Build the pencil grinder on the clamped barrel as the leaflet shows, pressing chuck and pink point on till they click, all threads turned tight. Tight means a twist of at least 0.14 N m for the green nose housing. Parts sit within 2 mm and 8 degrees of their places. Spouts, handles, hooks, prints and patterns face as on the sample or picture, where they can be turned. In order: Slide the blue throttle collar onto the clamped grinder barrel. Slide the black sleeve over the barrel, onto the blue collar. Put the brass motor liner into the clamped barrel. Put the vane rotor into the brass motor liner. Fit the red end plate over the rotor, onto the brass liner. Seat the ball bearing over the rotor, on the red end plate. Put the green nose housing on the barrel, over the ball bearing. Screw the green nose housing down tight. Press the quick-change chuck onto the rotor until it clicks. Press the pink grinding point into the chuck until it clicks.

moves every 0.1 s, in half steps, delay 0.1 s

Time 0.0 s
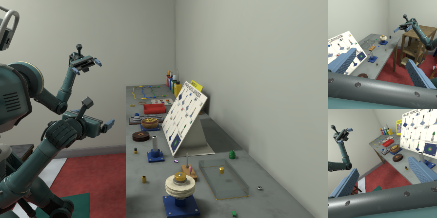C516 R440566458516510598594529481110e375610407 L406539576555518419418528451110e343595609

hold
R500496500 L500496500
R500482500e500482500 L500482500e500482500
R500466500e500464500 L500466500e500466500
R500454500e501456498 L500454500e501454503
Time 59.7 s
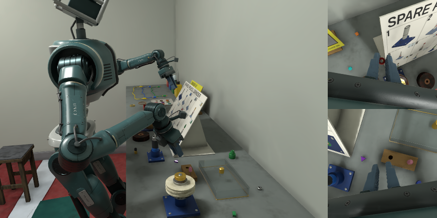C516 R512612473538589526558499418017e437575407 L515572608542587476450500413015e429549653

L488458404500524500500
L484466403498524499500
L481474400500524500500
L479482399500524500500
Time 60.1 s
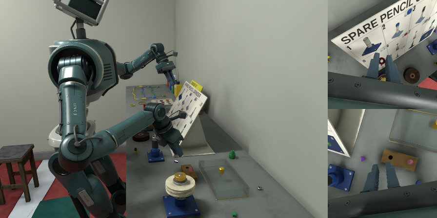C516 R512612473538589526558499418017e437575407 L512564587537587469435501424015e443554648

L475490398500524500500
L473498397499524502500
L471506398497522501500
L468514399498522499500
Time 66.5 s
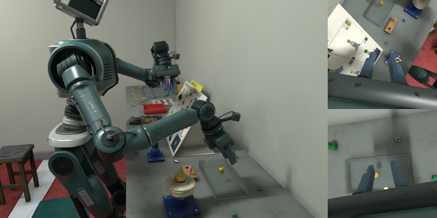C516 R559608445547588510521500402036e464574420 L513560516521588457412499453031e487554599

R572538464499520497500 L591468512501488498500
R556540475499516497500 L579472510499490497500
R536534488498512499500 L557478506499494497500
R519524494498508499500 L535486504500496500500
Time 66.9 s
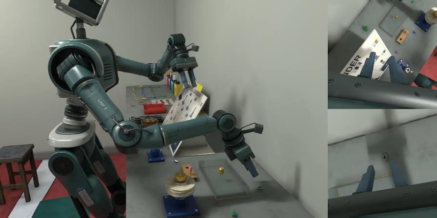C516 R573616439548587503508499400036e473572428 L532553518525588459415499447031e490546596

R509512499 L516494504
hold
L500500500
hold
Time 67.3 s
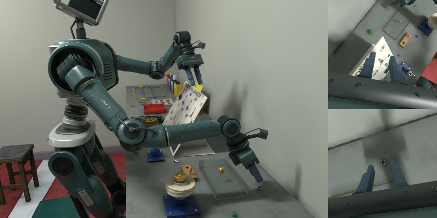C516 R575619438549587502506499400036e474572429 L535552519525588460416499446031e490545596

hold
hold
hold
L498500499
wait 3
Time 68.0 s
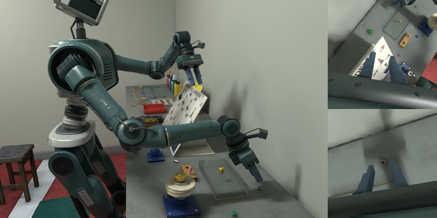C516 R575619438549587502506499400036e474572429 L535552519526588460416499446031e490545596

R504512501
R510526502502500501500
R516536504
R520538503
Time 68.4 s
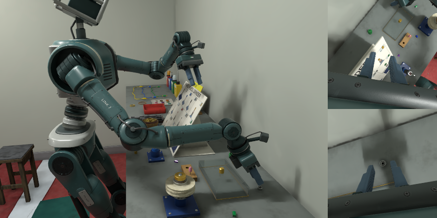C516 R577623439548587503506500400036e476572432 L535552519526588460416499446031e490545596

R518534502
R515524499
R509512499501500498500
hold
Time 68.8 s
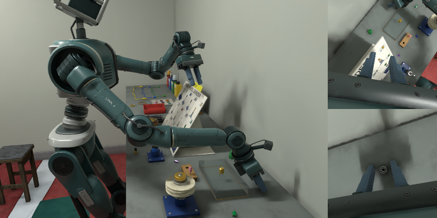C516 R580629439549587503506500400036e479571436 L535552519526588460416499446031e490545596

R500500500
R500500500
R500500500500500500464
hold
hold
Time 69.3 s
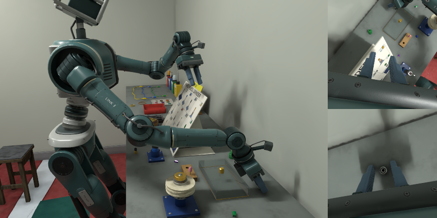C516 R580629439549587503506500400031e479572436 L535552519526588460416499446031e490545596

hold
hold
hold
hold
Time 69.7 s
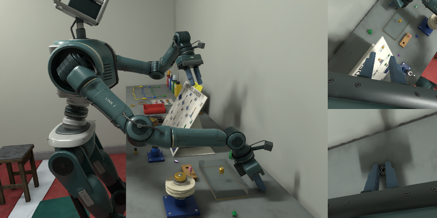C516 R580629439549587503506500400014e479572436 L535552519526588460416499446031e490545596

hold
R499490502500496500500
R496478505500492500500
R484462515500482500500
R470452530500474500500e476510472
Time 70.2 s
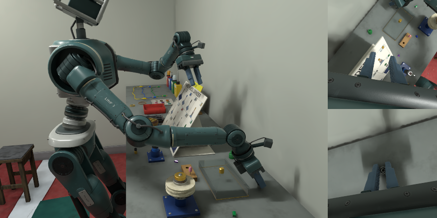C516 R579624441549587506513500401014e477572433 L535552519525588460416499446031e490545596

R456446546499468502500
R443446558499464502500 L500500500
R434448565502462501500
R430452570502462501500
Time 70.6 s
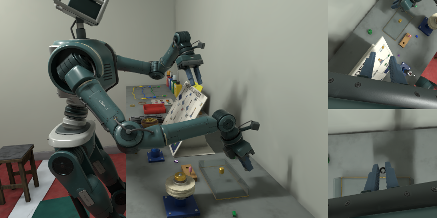C516 R567612452546587518538500407014e470574425 L535552519525588459416499446031e490545596

R426454569501462503500
R421458565501462503500
R418460562501462503500
R417460559502462501500e477502481
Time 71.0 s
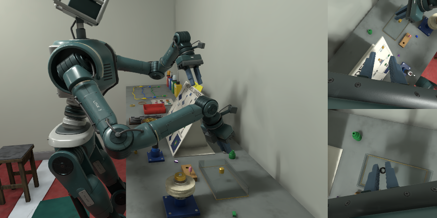C516 R551603466538587530562500421014e464573419 L535552519525588459416499446031e490545596

R411462557502462501500
R410464555501462503500
R409464552499462502500
R405466551501462503500
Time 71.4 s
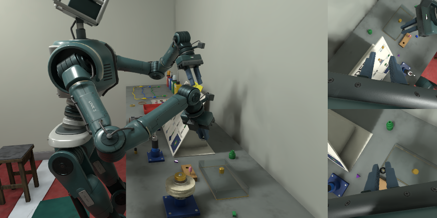C516 R531594478528587540581500442014e459573415 L535552519525588460416499446031e490545596

R404468548501462503500
R405468546502460501500
R403468546502460501500e494500498
R403470546501462503500
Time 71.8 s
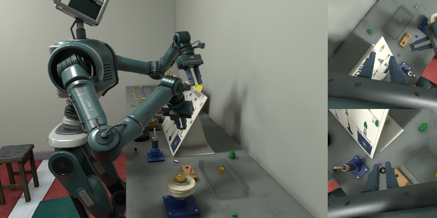C516 R510587488515587547595501468014e457572412 L535552519525588460416499446031e490545596

R407474545499464502500
R415482542499462502500
R430496536502464501500
R447510530502470501500
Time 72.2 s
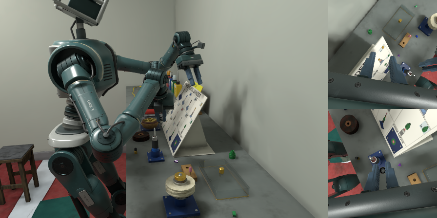C516 R492584497502587549600501495014e458572414 L535552519525588460416499446031e490545596

R470518519501480503500
R488520510499486502500
R497514503
hold
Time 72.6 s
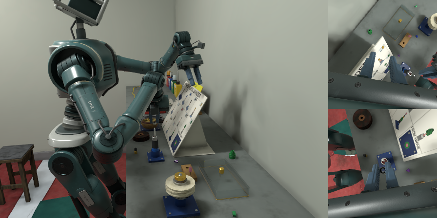C516 R488587500495587549600502506014e458574415 L535552519525588460416499446031e490545596

hold
hold
R502506513
R501512526
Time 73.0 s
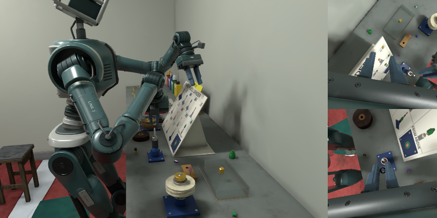C516 R488588501495587549600502506014e458575416 L535552519526588460416499446031e490545596

R501514528503500499500
R501514522
R499516515
R499516508
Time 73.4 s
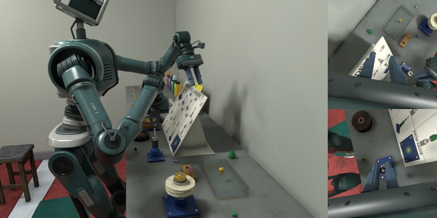C516 R488591506496587550600501506014e459577419 L535552519526588460416499446031e490545596

R501514504
R500512500
R500512500
R500512500
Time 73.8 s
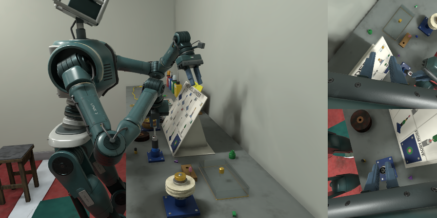C516 R488594506496587550600501506014e457578419 L535552519526588460416499446031e490545596

R500512500
R500514500
hold
hold
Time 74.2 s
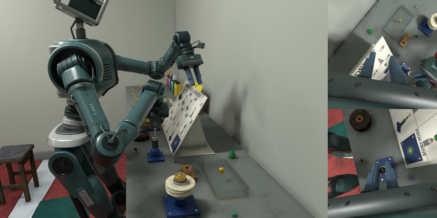C516 R488595506496586550600501506014e457578419 L535552519526588460416499446031e490545596

hold
R501514498
R501524498
R498532499
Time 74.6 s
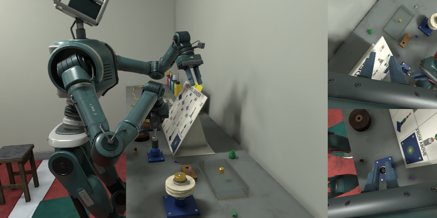C516 R488597506496586550600501506014e456579419 L535552519526588460416499446031e490545596

R498536499
R501534498
R501528498
R500524500
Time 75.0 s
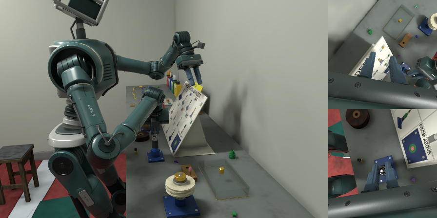C516 R488603506496586550600501506014e453580418 L535552519526588460416499446031e490545596

R500522500
hold
R501514498
hold
